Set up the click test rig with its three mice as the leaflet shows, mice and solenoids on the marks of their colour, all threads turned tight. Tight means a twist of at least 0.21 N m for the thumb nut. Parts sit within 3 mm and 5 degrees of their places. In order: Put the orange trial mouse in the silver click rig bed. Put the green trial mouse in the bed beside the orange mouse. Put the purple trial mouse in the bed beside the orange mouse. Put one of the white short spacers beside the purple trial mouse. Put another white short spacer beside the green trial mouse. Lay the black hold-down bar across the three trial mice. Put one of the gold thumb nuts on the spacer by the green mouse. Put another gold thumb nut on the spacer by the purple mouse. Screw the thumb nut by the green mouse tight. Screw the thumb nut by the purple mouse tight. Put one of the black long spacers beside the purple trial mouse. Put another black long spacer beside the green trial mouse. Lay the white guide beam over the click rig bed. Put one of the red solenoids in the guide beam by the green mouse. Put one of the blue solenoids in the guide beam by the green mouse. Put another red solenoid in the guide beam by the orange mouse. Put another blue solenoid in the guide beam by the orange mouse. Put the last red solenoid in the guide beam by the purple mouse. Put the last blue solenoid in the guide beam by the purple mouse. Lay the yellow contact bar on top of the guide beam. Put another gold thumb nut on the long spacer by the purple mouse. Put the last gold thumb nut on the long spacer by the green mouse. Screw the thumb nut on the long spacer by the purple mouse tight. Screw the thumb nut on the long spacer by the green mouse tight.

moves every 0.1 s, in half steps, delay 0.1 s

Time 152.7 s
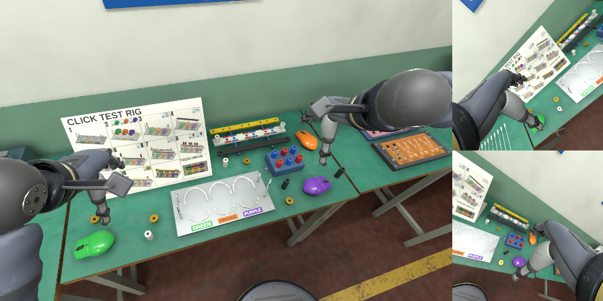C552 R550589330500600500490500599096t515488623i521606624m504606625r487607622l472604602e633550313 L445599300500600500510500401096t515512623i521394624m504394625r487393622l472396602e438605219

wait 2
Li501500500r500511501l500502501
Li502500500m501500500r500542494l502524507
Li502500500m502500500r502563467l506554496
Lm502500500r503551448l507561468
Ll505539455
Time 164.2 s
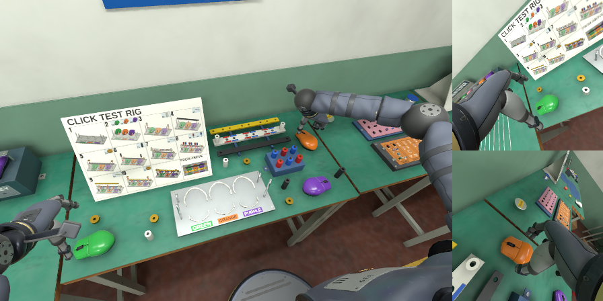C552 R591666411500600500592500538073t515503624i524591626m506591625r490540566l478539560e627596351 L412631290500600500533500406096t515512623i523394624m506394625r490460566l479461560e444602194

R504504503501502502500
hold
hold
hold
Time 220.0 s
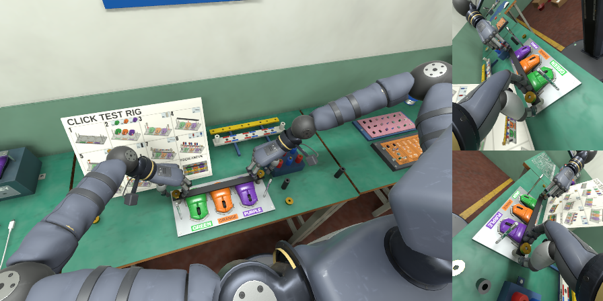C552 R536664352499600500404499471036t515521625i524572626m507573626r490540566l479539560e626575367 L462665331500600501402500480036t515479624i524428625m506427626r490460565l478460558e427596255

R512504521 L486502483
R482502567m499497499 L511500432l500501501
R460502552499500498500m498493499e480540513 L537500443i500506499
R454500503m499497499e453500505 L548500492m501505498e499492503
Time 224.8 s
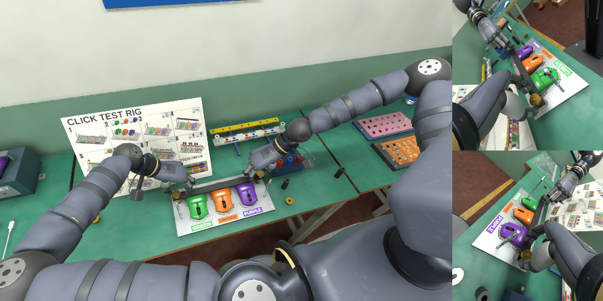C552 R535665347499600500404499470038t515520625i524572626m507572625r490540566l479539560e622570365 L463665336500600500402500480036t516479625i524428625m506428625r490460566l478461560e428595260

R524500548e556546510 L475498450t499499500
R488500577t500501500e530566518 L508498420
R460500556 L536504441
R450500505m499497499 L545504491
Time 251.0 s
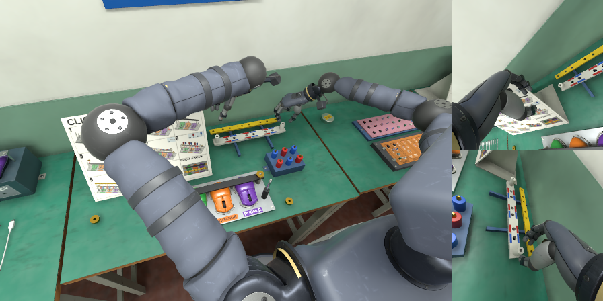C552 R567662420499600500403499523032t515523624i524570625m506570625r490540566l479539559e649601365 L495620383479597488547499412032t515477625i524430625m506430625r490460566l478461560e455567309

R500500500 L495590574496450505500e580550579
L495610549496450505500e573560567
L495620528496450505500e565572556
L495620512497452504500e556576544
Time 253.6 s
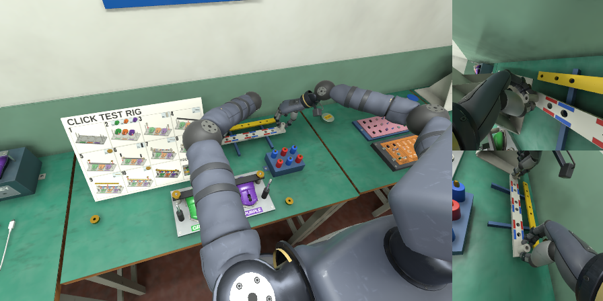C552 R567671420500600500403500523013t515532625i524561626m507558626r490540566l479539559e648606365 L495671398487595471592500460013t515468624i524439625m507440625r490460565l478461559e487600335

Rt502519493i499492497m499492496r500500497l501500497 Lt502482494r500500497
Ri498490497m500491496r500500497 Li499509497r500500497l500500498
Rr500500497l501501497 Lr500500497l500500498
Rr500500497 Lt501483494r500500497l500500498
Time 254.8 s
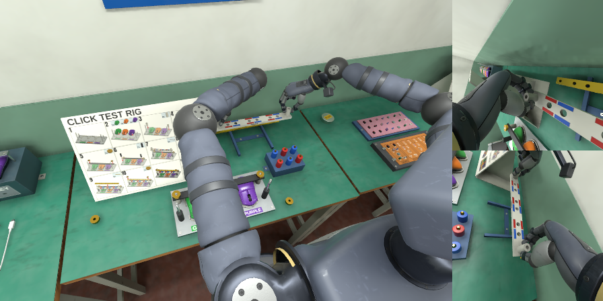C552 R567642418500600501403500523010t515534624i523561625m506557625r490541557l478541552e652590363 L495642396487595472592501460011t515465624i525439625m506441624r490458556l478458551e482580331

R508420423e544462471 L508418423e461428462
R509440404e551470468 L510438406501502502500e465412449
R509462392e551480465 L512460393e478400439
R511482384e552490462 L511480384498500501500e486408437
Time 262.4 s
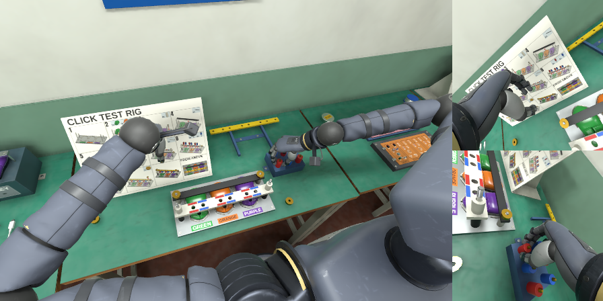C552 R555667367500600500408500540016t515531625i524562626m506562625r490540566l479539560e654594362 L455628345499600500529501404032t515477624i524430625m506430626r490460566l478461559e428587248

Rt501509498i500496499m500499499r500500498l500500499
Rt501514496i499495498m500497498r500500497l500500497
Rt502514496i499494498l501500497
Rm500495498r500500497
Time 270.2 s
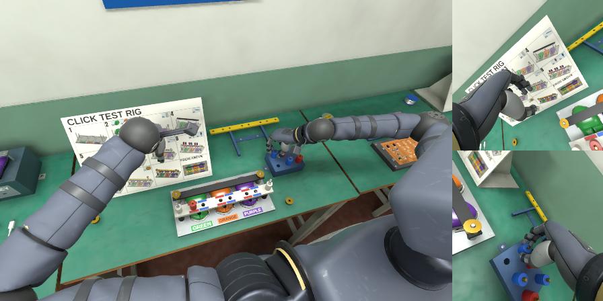C552 R551667378500600499426500568017t515530625i524562626m506562626r490540566l479539560e651611363 L455628345499600500529500404032t515477624i524430625m506430626r490460566l478461559e428587248

Rt500506498i500497498m500498498r500500499l500500499
Rt501511497i499496498m500497498r500500497l500500497
Ri499497498
Rr500500497l501500497
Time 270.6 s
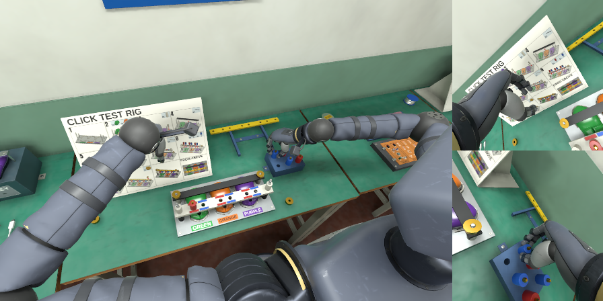C552 R551667378500600499426500568015t515531624i524560626m506562625r490540564l479539558e651611363 L455628345499600500529500404032t515477624i524430625m506430626r490460566l478461559e428587248

Rr500500497l501501498
Rl501501498
Rt501508498i499495499r500500497l500500498
R500496500
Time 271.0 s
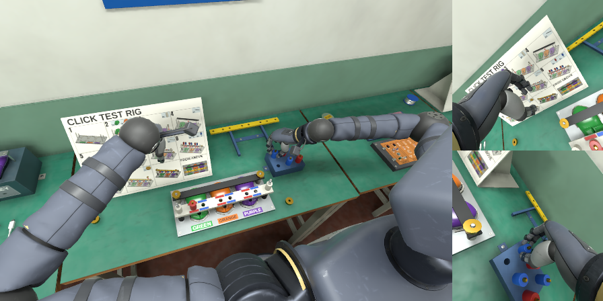C552 R551667378500600499426500568015t515531624i524561626m506562625r490540561l479540555e651611363 L455628345499600500529500404032t515477624i524430625m506430626r490460566l478461559e428587248

R500476500t501509497m500496498r500501497l500500498
R499454498
R499440498
R494436494i499494498r500501498l500501498
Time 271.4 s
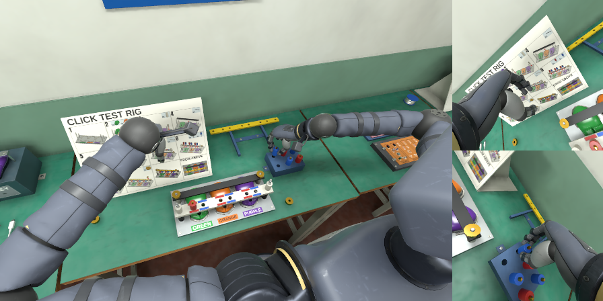C552 R551660377500600500426500568015t516531624i524561626m506562625r490541558l479540553e651609363 L455628345499600500529500404032t515477624i524430625m506430626r490460566l478461559e428587248

R473440476t501511497m500495498
R451450456t501512497i499493498e442468523
R428462439r499501499l500501499
R414472426
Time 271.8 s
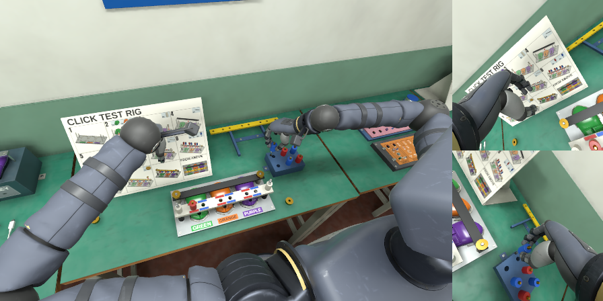C552 R544649371500600500426500568015t516531624i524560626m506562625r490542557l478541551e645602366 L455628345499600500529500404032t515477624i524430625m506430626r490460566l478461559e428587248

R408482420
R410488419
R410492419501500502500
R411492421e375490493
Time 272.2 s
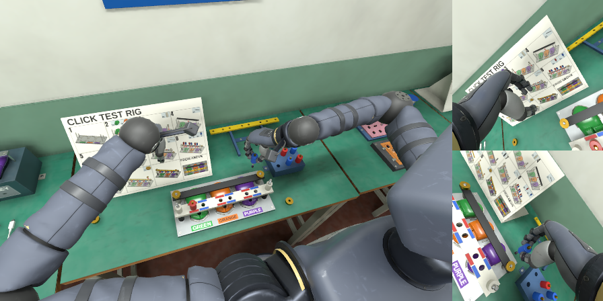C552 R524645354500600500426500568014t516532624i524560626m506562625r490542556l478542551e621600371 L455628345499600500529500404032t515477624i524430625m506430626r490460566l478461559e428588248

R410492419e376488482
R410492419e377492472
R411496421501500502500e384496463
R412496423e387492453
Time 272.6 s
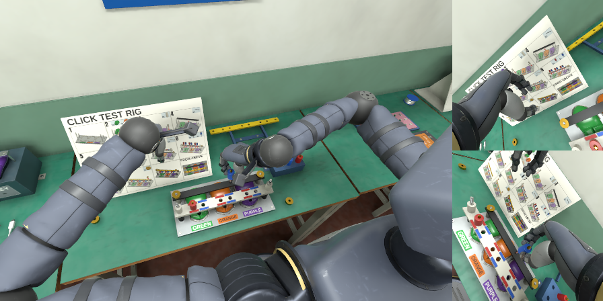C552 R502643335499600500426499568014t516532624i524560626m506562625r490542556l478542551e587598365 L455628345499600500529500404032t515477624i524430625m506430626r490460566l478461559e428587248

R417500427
R429506437
R454516459
R479522479
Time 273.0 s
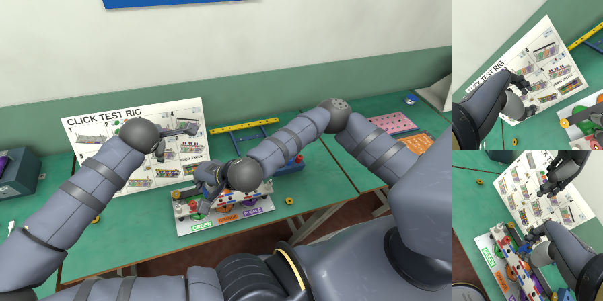C552 R488644322499600500426499568014t516532624i524560626m506562625r490542556l478542551e572598357 L455628345499600500529500404032t515477624i524430625m506430626r490460566l478461559e428587248

R494516494
hold
hold
hold
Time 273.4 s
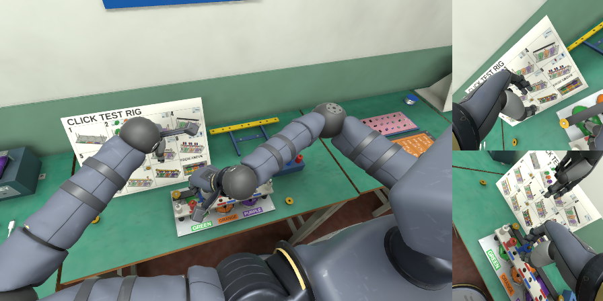C552 R486647321498600500426499568014t516532624i524560626m506562625r490542556l478542551e569600355 L455628345499600500529500404032t515477624i524430625m506430626r490460566l478461559e428587248

R500500500499502503500
R501502502500502504500
R502506504
R501510502
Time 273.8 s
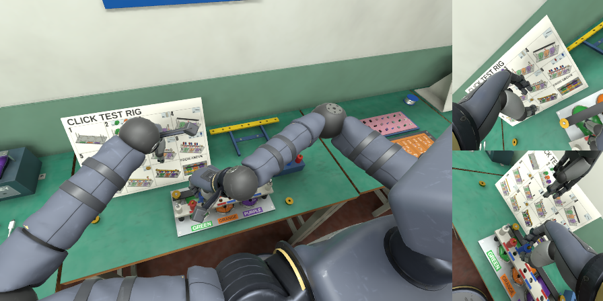C552 R486648321497600500427497568014t516532624i524560626m506562625r490542556l478542551e569601355 L455628345499600500529500404032t515477624i524430625m506430626r490460566l478461559e428587248

R500512500
R500510500
R502506499
hold
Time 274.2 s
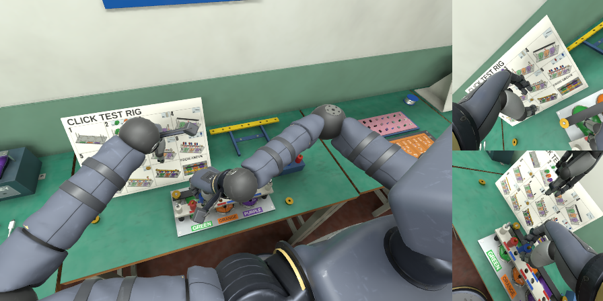C552 R486650321497600500427497568014t516532624i524560626m506562625r490542556l478542551e569602355 L455628345500600500529500404032t515477624i524430625m506430626r490460566l478461559e428587248

hold
hold
R500516500
R500532500e502530499
R500536500e504546498
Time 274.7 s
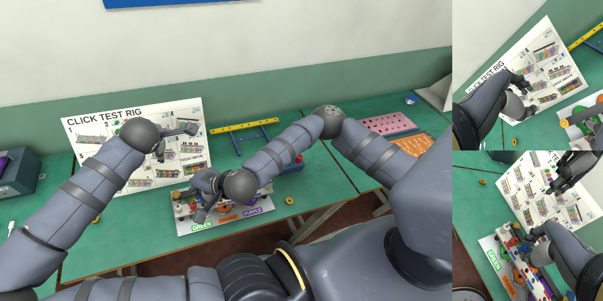C552 R486651321497600500427497568014t516532624i524560626m506562625r490542556l478542551e569603355 L455628345499600500529500404032t515477624i524430625m506430626r490460566l478461559e428587248

R500532500
R500518500
R500506500
hold
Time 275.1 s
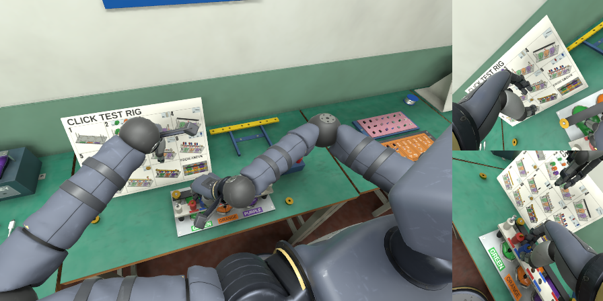C552 R486658321497600500427497568014t516532624i524560626m506562625r490542556l478542551e570609355 L455628345499600500529500404032t515477624i524430625m506430626r490460566l478461559e428587248

hold
R502498499t501509498i499494498m500497499
R502494499t500503499i500498499m500499499
R500476500t500499500i500501500m500501500
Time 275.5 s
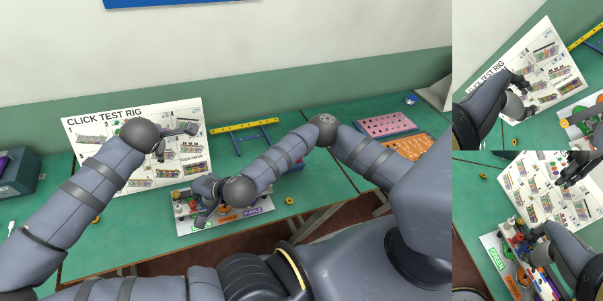C552 R486658321497600500427497568015t515531624i524560626m506562625r490542556l478542551e570609355 L455628345499600500529500404032t515477624i524430625m506430626r490460566l478461559e428587248

R504458503t500498500i500502500m500502500
R516460512t500497500i500504500m500503500
R532472526500498500500t500496500i500505500m500504500
R555486543500496500500i500507500m500504500r500500503l500498504
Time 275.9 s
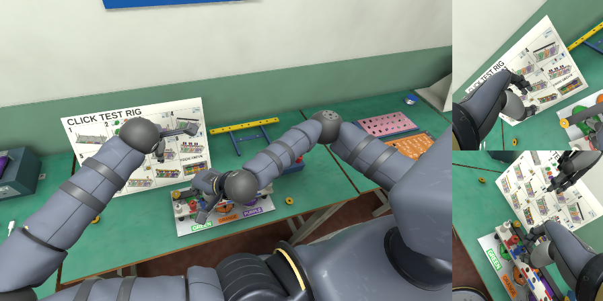C552 R487651322496600501427497568019t515529624i524562626m506564625r490542556l478542551e571607356 L455628345500600500529501404032t515477624i524430625m506430626r490460566l478461559e428587248

R576496559500494500500i500504500r500499504l500499503e588498548
R589504570499494498500t500497500i500504500m500503500r500498507l501498506e610498551
R593508574499494498500t500498500r500499504l501500503e617498543
R593510574499494498500r500501503l500500503
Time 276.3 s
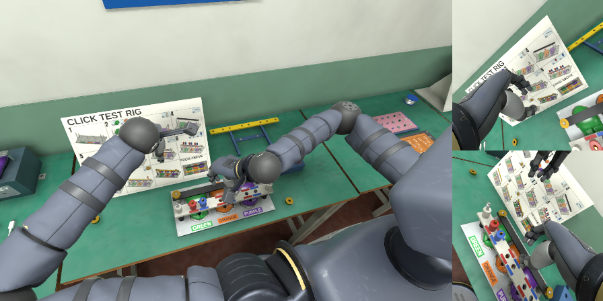C552 R505650336497600500424497565029t515525624i524569626m506569625r490541562l478540556e595606368 L455628345500600500529500404032t515477624i524430625m506430626r490460566l478461559e428587248

R593510574499494498500r500500502l500500502
R593512574501494497500r500500502
R594512576501494497500e631496501
R594510576499494498500r500500501l501500501
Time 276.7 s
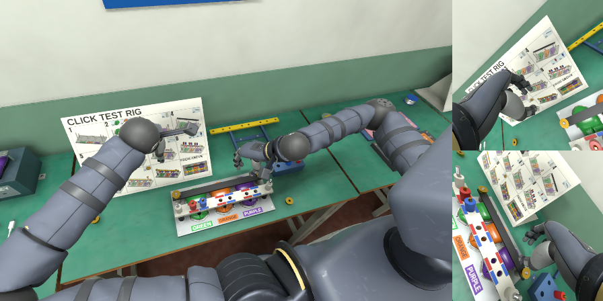C552 R525653352498600500421498562031t515524624i524570626m506570625r490541564l478540558e624607370 L455628345500600500529501404032t515477624i524430625m506430626r490460566l478461559e428587248

R593510574499494498500r500499501
R593512574499494498500
R593512574501494497500r500499501l500499501
R589516570502494499500e599494459
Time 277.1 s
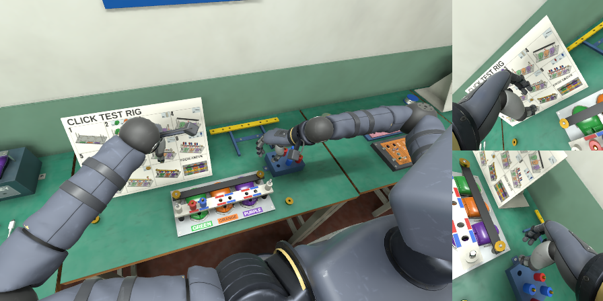C552 R546655368499600500418499558031t515524624i524570626m506570625r490540566l479540559e650606364 L455628345500600500529500404032t515477624i524430625m506430626r490460566l478461559e428587248

R579522561500496500500e579492461
R557530546499496498500
R533538527t500504500i500494499m500496500
R513542511t500505500i500493499m500495500
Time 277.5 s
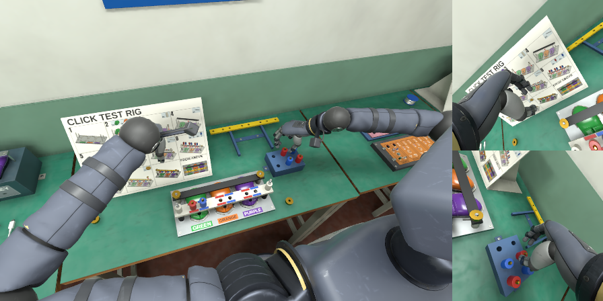C552 R561660380500600499416500555031t515524624i524570626m506570625r490540566l478539560e662607358 L455628345499600500529501404032t515477624i524430625m506430626r490460566l478461559e428587248

R502536504t500505500
R500522500t500505500i500496500m500495500
Rt500504500i500496500m500495500
Rt500504500i500496500m500495500
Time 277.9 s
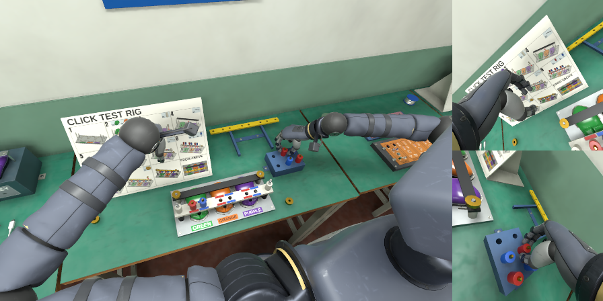C552 R562667381500600500416500555019t515530625i524563625m506565625r490540566l478539560e662609357 L455628345500600500529500404032t515477624i524430625m506430626r490460566l478461559e428587248

Rt500501500i499500500m500499500
Rt500506498i499499499m500499499r500501499l501500499
Rt501511497i499497499m500497498r500500497l501500497
Rt501512496i499495498m500495497
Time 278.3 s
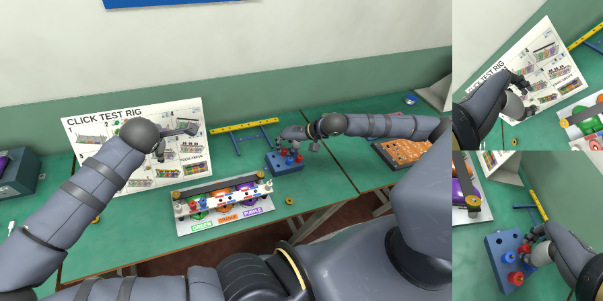C552 R562667381500600500416500555016t515531624i524563625m506563625r490540565l479539559e662609357 L455628345499600500529500404032t515477624i524430625m506430626r490460566l478461559e428587248

Rr500500497l501500497
Ri499493498m500494498r500500497l501501497
hold
R500494500i499494499r500500497l500500498
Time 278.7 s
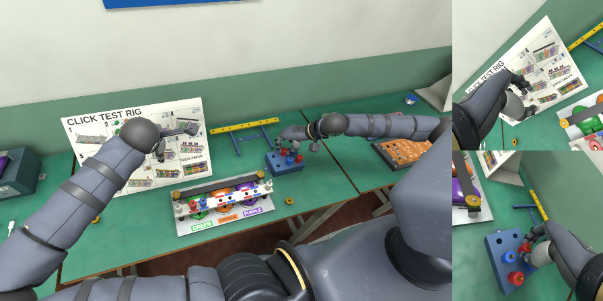C552 R562667381500600500416500555015t515532624i524562625m507562625r490540562l479539556e662609357 L455628345499600500529500404032t515477624i524430625m506430626r490460566l478461559e428587248

R500476500t500511497r500501497l500500498
R500454500
R499440498
R494436494r500501498l500501498
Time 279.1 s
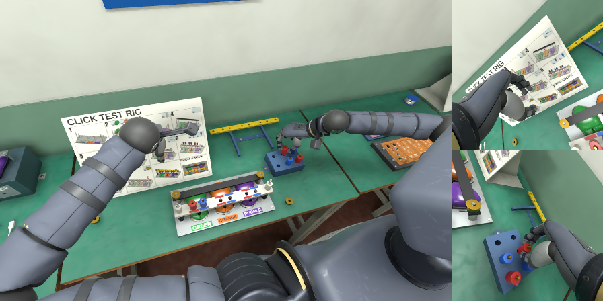C552 R562662381500600500416500555015t515532624i524562625m507562625r490541559l479540553e662607357 L455628345499600500529500404032t515477624i524430625m506430626r490460566l478461559e428587248

R474440478
R451446456e460472527
R431456437t501511497r500501499l500501499
R418466426500500500500
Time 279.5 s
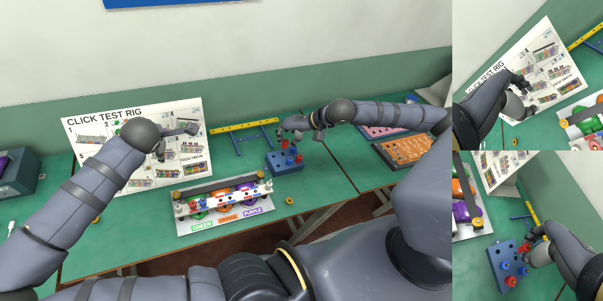C552 R554648374500600500416500555015t515532624i524562625m507562625r490541557l478541551e654600362 L455628345499600500529500404032t515477624i524430625m506430626r490460566l478461559e428588248

R414474422501500502500
R414480422
R413484420e385486527
R413484420e380484518
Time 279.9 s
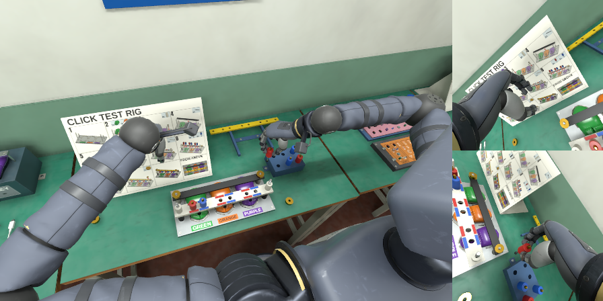C552 R538643360499600500416499555015t515532624i524562625m507562625r490542556l478541551e637599368 L455628345499600500529501404032t515477624i524430625m506430626r490460566l478461559e428588248

R413486420e373482506
R413488420501500502500e375482496
R412490418
R414496422
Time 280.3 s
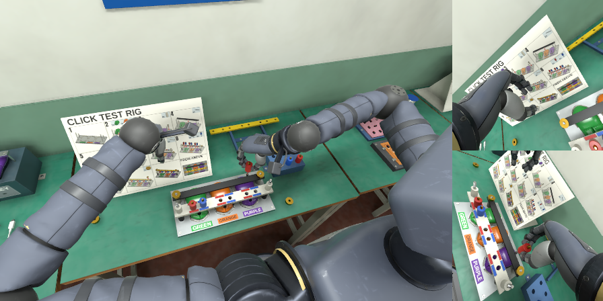C552 R519640342499600500416499555015t515532624i524562625m507562625r490542556l478541551e610595370 L455629345499600500529500404032t515477624i524430625m506430626r490460566l478461559e428587248

R423510431
R439526442499500503500
R464534463
R485534485 L503500501
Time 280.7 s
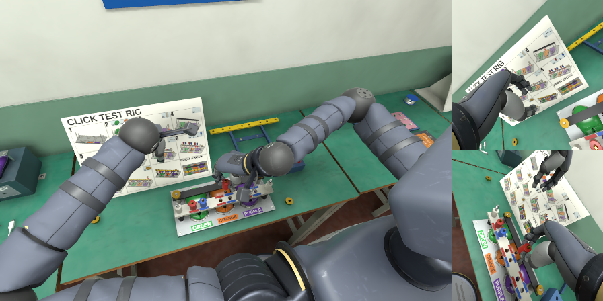C552 R501643326498600500416498555015t515532624i524562625m507562625r490542556l478541551e585597364 L455628345499600500529500404032t515477624i524430625m506430626r490460566l478461559e428587248

R499522498
hold
hold
hold
